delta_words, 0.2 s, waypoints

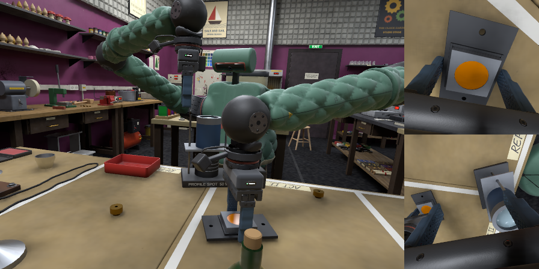R -40 37 626, -1 100 0, -11 0 99, 90. L 82 263 439, 0 100 0, -13 0 99, 79. Base. Camera 280, 1 19 98, 100 -4 0

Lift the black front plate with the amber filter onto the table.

R right 34 up 15 away 37 tipaway 0 L down 5 tipaway 0 close 9 B500500500
